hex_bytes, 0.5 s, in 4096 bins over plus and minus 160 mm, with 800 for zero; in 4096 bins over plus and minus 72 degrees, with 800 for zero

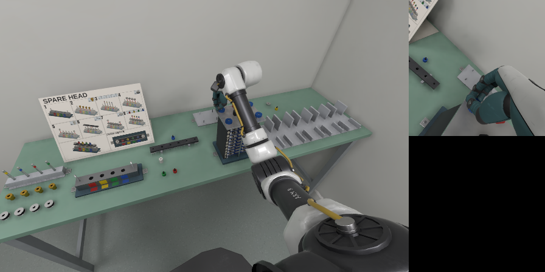R 68 469 621, -1 100 0, -47 -1 88, 0, tips 29 48 118, 23 58 123, 5 62 125, -10 43 56, -22 42 51. Base. Head -28 45. Camera 713, 0 71 70, 100 0 0

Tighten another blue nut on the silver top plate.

7F780F7FF7FB7FF7BCE2D79F6278CF82393086D80B9098648037EE8578057F1839804800800800800
